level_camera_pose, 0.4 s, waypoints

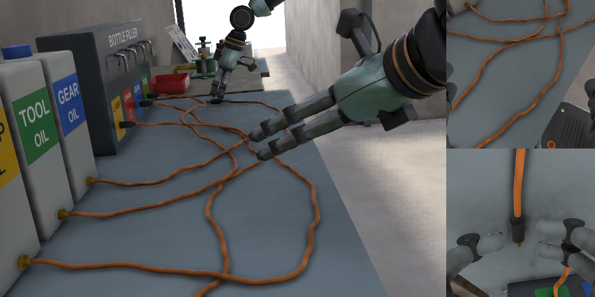R -44 280 1291, -39 92 -1, -14 -7 -99, 27, tips 0 -23 130, 12 21 131, -12 22 130. L 93 159 511, -46 53 72, 84 0 54, 126, tips 0 75 145, 12 -74 147, -12 -74 147. Base. Camera 301, -3 32 95, 100 10 0
R489570573461592499486493401027t500500500i500500500m500500500 L523540378454553572584500554126t500500500i500500500m500500500 B500500500

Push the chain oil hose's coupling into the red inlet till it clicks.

R488575573461592499486493401027i500501500
